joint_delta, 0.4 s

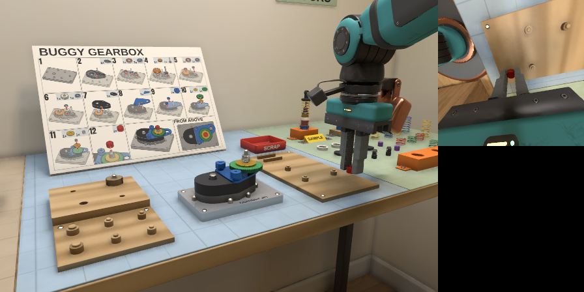R joints 36 -22 131 0 70 75, 348 -212 843, 0 0 -100, 93 -36 0, 17. Camera 132 411 1044, 64 -73 -26, -75 -66 0

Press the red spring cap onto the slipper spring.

R351502457502542648483
